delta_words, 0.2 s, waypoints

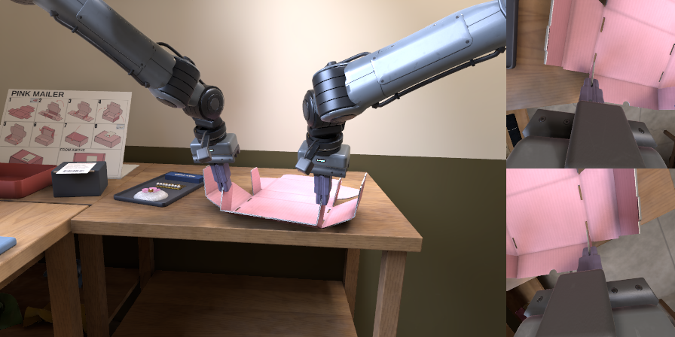R 154 249 781, 10 93 34, 93 4 -37, 2. L -61 249 863, 20 93 31, 95 -10 -30, 2. Base. Camera 1130, 1 24 97, 100 -2 0

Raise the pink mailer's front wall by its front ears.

R right 2 up 1 away 11 tipnear 8 ccw 1 tipleft 3 close 2 L right 7 up 2 away 10 tipnear 7 cw 2 tipleft 5 close 2 B500500500
